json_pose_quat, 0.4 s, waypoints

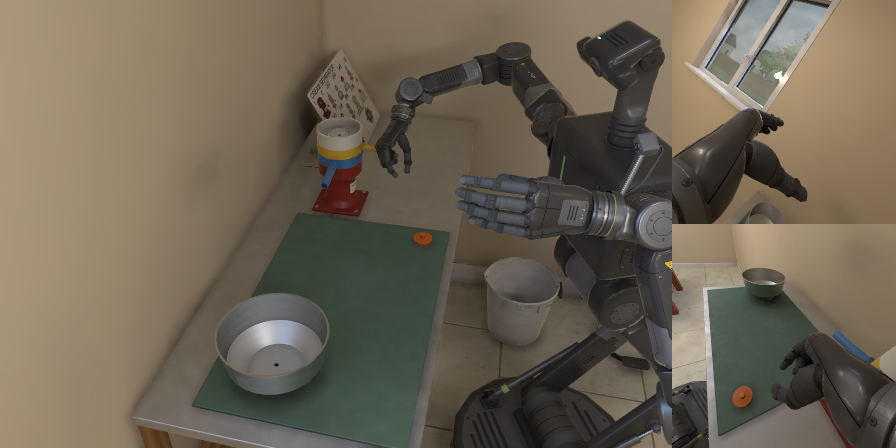R 359 -397 197, -19 44 -88, 92 40 0, 14, tips 15 25 124, 16 65 125, 6 44 74, -10 40 66, -22 39 59. L 414 308 601, 66 -75 -10, -72 -59 -36, 96, tips 15 12 123, 21 -106 124, 4 -106 125, -13 -107 122, -28 -104 102. Base. Camera 718 999 1064, -10 -80 -59, -99 15 -3
{"right": {"position": [0.359, -0.397, 0.197], "rotation": [0.206, -0.531, -0.811, -0.134], "gripper": 0.014, "thumb": [0.015, 0.025, 0.124], "index": [0.016, 0.065, 0.125], "middle": [0.006, 0.044, 0.074], "ring": [-0.010, 0.040, 0.066], "little": [-0.022, 0.039, 0.059]}, "left": {"position": [0.414, 0.308, 0.601], "rotation": [0.158, 0.607, -0.426, 0.652], "gripper": 0.096, "thumb": [0.015, 0.012, 0.123], "index": [0.021, -0.106, 0.124], "middle": [0.004, -0.106, 0.125], "ring": [-0.013, -0.107, 0.122], "little": [-0.028, -0.104, 0.102]}, "base": [0.000, 0.000, 0.000]}

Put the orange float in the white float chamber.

{"right": {"position": [0.321, -0.342, 0.067], "rotation": [0.170, -0.435, -0.880, -0.086], "gripper": 0.017, "thumb": [0.015, 0.024, 0.124], "index": [0.015, 0.069, 0.126], "middle": [0.006, 0.043, 0.074], "little": [-0.021, 0.039, 0.060]}}
